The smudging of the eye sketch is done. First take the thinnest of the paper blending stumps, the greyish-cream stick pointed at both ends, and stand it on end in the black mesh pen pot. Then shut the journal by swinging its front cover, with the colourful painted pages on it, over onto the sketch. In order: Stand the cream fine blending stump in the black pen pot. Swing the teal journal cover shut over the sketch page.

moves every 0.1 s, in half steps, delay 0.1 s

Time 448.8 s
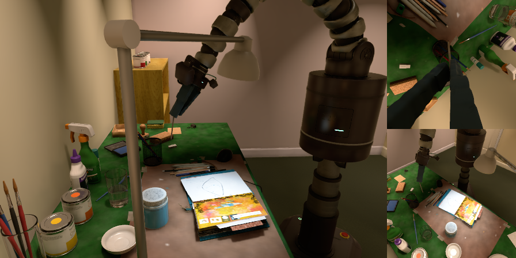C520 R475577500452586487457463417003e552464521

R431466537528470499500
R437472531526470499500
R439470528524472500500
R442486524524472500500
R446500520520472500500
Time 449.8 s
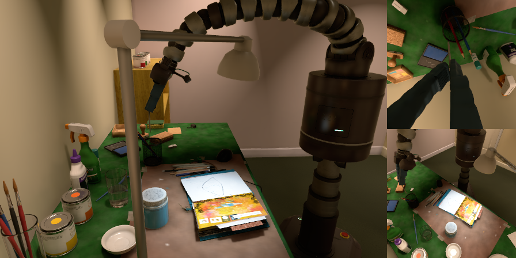C520 R450576511458591496495493400003e538479512

hold
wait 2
R502496502
R502494502
hold
hold
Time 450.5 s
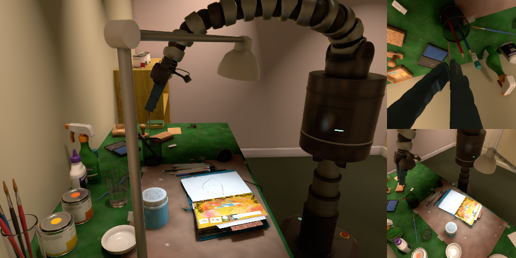C520 R450576511458591496495493400003e538479512

hold
R508518497
R512540497
R512556497
R508560495
R506564495
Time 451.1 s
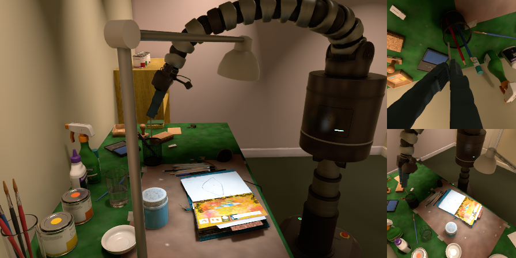C520 R452584510458591496495493400003e537483512

R504560496
R504550498
R504540498500498502500
R504530498
R504518498500500502510
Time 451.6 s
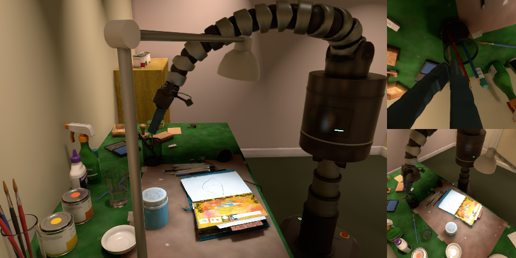C520 R452600509458591496496493400003e535495510

R504506498500500502509
hold
hold
hold
hold
R502470502
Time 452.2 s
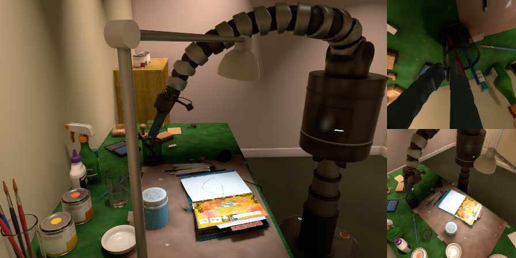C520 R452603509457590496496494400015e535497510

R502440504
R506414499498500500500
R514410495498498502511
R528434481497494508500e531438513
R547474465493490513500e538462520
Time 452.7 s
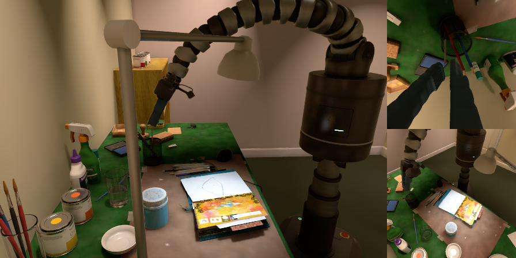C520 R453587508455589495497492400016e538483512

R553490452491486515500e541472530
R557500450492486517500
R563508447492484519500
R568508441492482519500
R578510436492480521500
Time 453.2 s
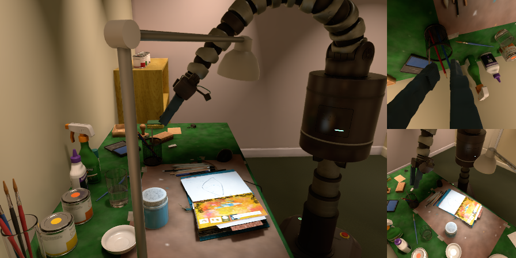C520 R467586495443581483510487401026e548476519

R581508423492478523500
R582510417494476523500
R580512418498474522500
R580516420504476520500
R579518422508476519500
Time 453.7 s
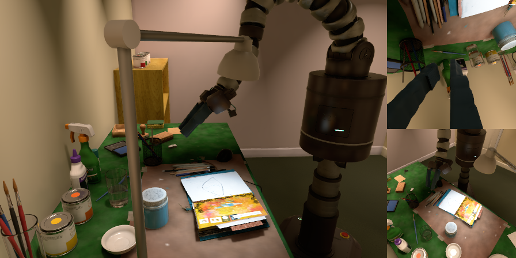C520 R488590476433567469532489406026e554481516

R575518424512476519500
R577520422516476516500
R575522422522476516500
R573522424526478515500
R563516429528482515500
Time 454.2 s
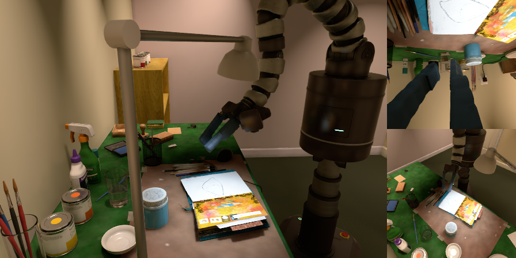C520 R509595454430561463553509415026e562489489

R558514434529482513500
R554512436531484511500
R550512439531486511500
R550514439533486511500
R550514441533486511500
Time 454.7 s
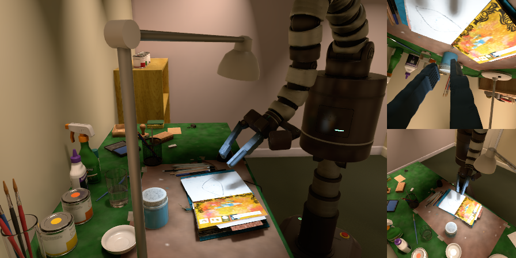C520 R524600436428562468563538432026e581493456

R548512441533486511500
R550514443535486511500
R548512443533486511500
R548512443533486509500
R547512443533486509500
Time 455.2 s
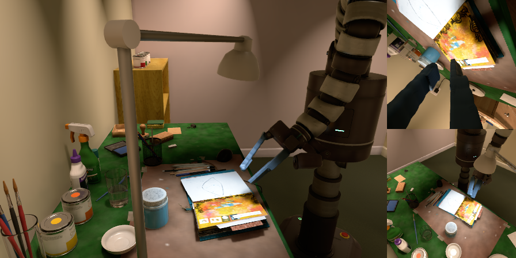C520 R537605420425563478565563458026e609498431

R544516441531486509500
R536524440531486509500
R526530439531486509500e508536459
R514536436531486509500
R505540445531486509500
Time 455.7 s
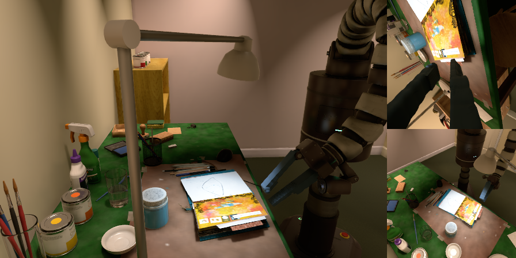C520 R548611402422561487562577487026e622505418

R500532456521488508500
R498520476511492505500
R497504490
hold
hold
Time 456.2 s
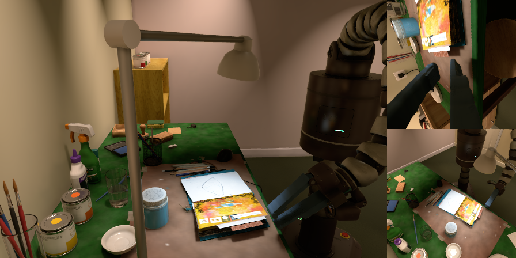C520 R549619391419558492558581506026e625517412

hold
R498498502
hold
R496500502
hold
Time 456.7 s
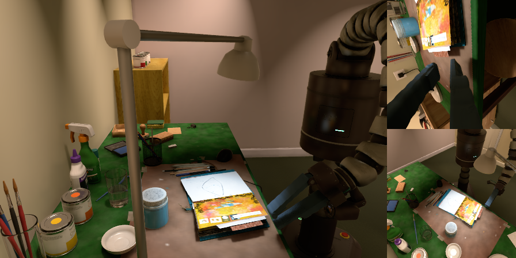C520 R548619392419558491558581506026e624517412

hold
hold
R482508504500498500500
R466520503
R462524504
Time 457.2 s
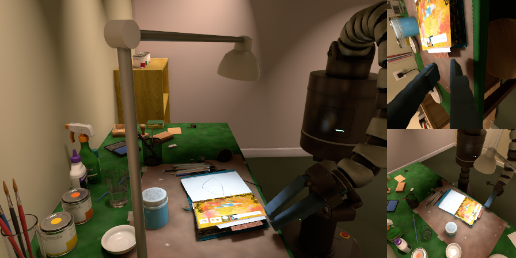C520 R545622392419558491558581507026e623518413

R466516497
R469504495494500501500
R474492499488500503500
R482472506479502508500
R491454507469504511500
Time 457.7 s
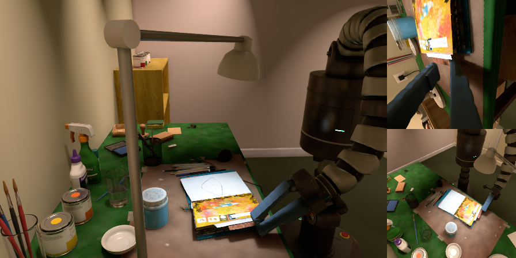C520 R537624391418556489557582501026e615524414

R491438511461508512500
R490432517455510515500
R488430523453512515500
R487436529455514513500
R485436534455516511500
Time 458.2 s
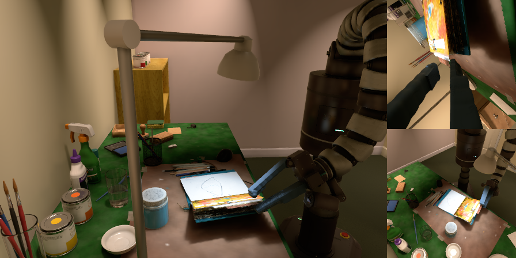C520 R535608396411540476546581464026e617519419

R486438540453518509500
R484440544453518509500
R485446548455518509500
R483448552454518507500
R486454558454518505500
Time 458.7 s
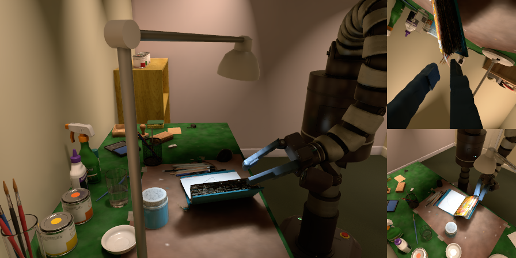C520 R531593406406524476534559427026e617517422

R484460562452518503500e501504508
R484468562454518503500
R482470562454518501500
R484476564454518499500
R485484566453518497500
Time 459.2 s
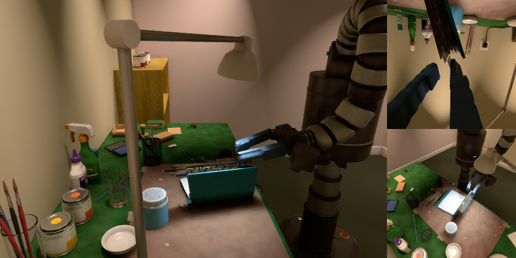C520 R526584423403515483520520404026e615515426

R485486566453518497500
R484490564453518497500
R484496564453518495500
R487504566455518492500
R485508566455518492500
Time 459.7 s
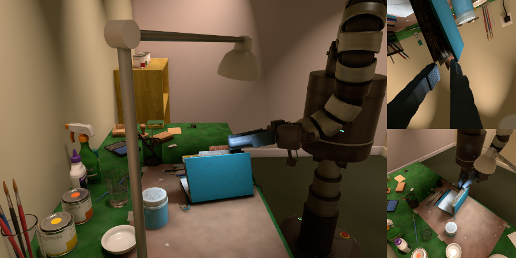C520 R522582440401515492504476403026e606514432

R484506558455516492500
R483506550455516490500
R481514554455516489500
R482524560457514488500
R483538568456514486500
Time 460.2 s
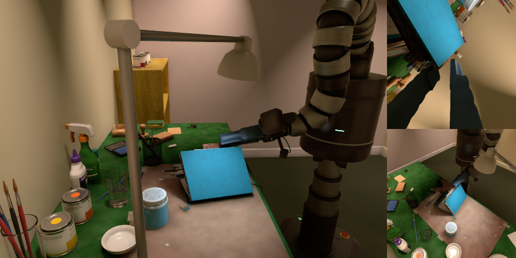C520 R517586456403523499486438423026e593511443

R483548568458514484500
R484558564458514482500
R488562558456512480500
R489566549458512480500
R492562539462510480500
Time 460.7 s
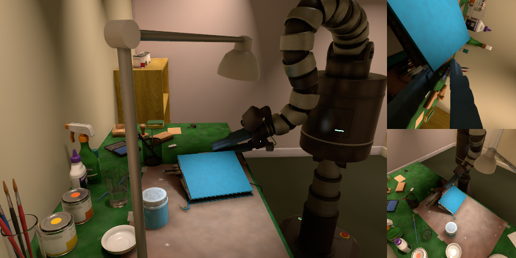C520 R513602473408538499466416457026e576515463

R495552527466506483500
R496536519475502488500
R499524510483502492500
R501518506487500493500
R502514504489500495500
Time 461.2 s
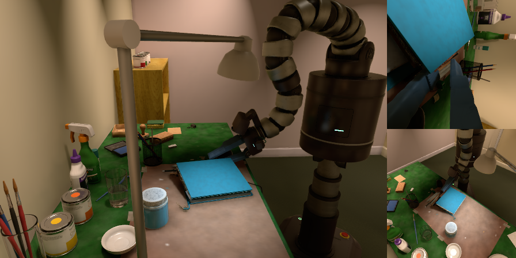C520 R511614478412548493454413481026e566520479

R503514506491500495500
R502514504491500495500
R502510504492500497500
R502504504
hold
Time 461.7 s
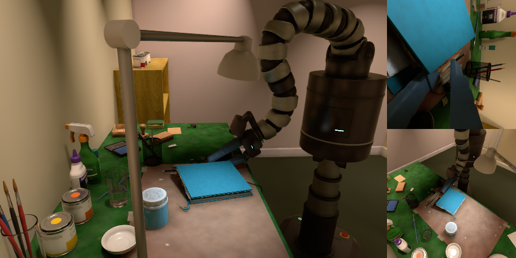C520 R511619479414550489451414489026e564523484

hold
hold
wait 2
R506494497
hold
hold
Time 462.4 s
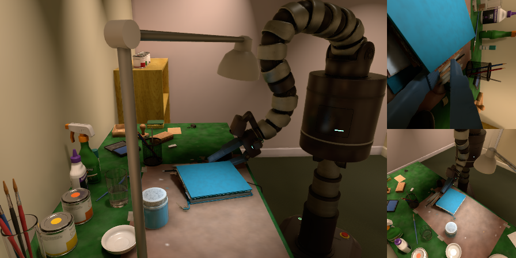C520 R511618479414550489451414488026e564523484

hold
R502498502
R503502506
R503500514
R504494524
R503486530500504500500
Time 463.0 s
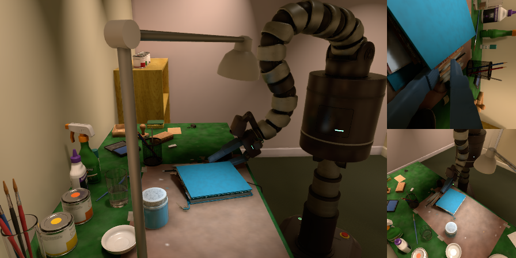C520 R512619481414550489451414488026e563524485

R497476532500508500524
R488456535500516500500
R480438538500522502500
R480430536500524502500
R481430532500524500500
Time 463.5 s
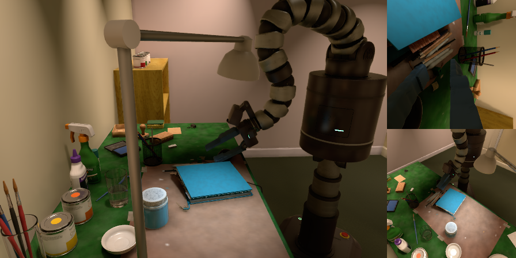C520 R508608490414550500450414495050e562515490

R485442526500520500500
R492462517500514500500
R497480508
R500490502
hold
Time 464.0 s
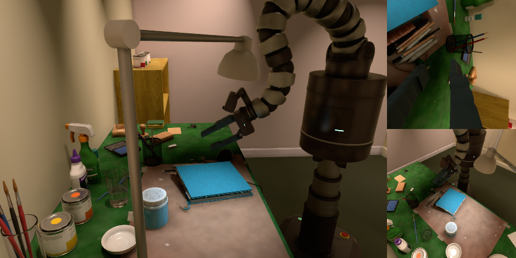C520 R505598495415551511449414502050e562501492

hold
hold
hold
hold
hold
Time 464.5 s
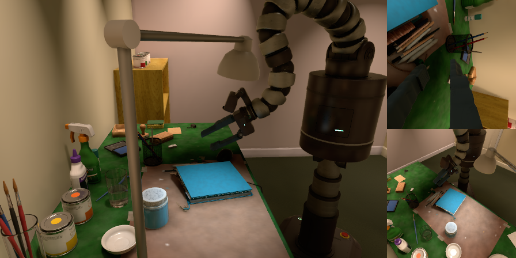C520 R505598495415551511449414502050e562501492

hold
hold
hold
hold
hold
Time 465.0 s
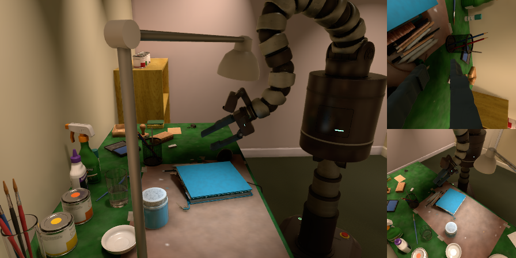C520 R505598495415551511449414502050e562501492

done
